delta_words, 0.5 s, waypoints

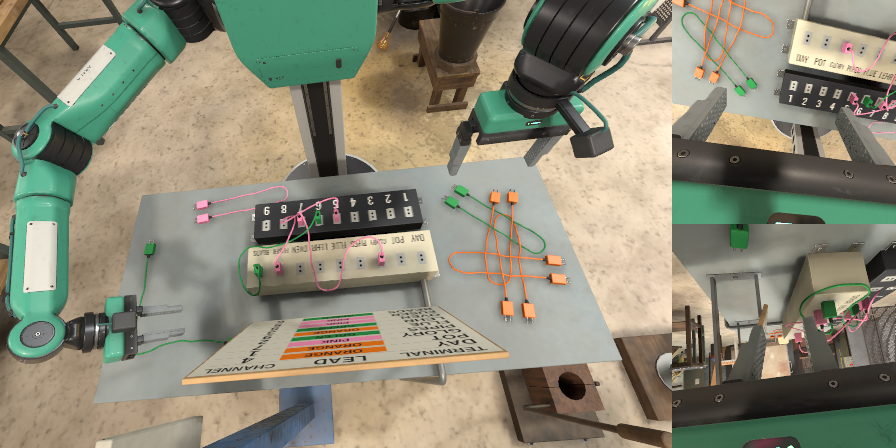R -377 647 102, 72 66 23, -31 0 95, 38. L 214 402 295, 0 100 0, -100 0 -9, 110. Camera 818, -6 90 44, 100 7 0

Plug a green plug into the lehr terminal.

R right 50 down 129 near 28 tipaway 1 cw 24 tipright 11 L right 0
